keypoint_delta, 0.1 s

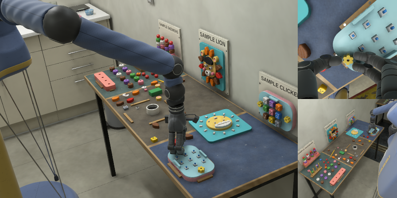R 24 906 1318, 0 100 0, -30 0 -96, 25, tips 0 -24 159, 15 23 160, -15 23 160. Base. Camera 1735, -5 45 89, 99 11 0

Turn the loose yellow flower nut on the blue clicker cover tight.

R500500500501500505500500496t500500500i500501500m500501500 B500500500
